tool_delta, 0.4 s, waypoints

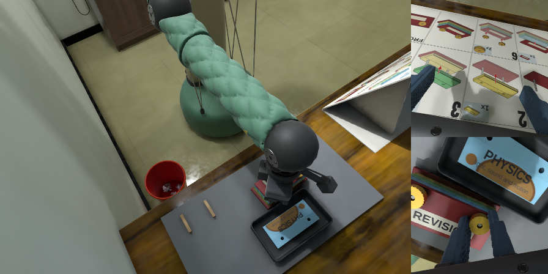R 105 589 215, 0 100 0, -29 -1 -96, 23. L 529 409 555, 0 100 0, 86 0 50, 110. Base. Camera 654, -9 84 54, 99 10 0

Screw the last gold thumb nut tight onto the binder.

R500500499500500500516 L500500500 B500500500
